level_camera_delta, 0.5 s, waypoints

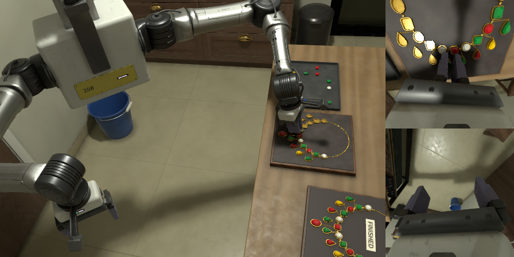R -323 688 367, 0 100 0, -92 0 -40, 94. L 234 890 772, 22 97 -13, -50 0 -86, 11. Camera 1742, -9 74 67, 99 13 0

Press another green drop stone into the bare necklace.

R500500500 L501508501500500500489
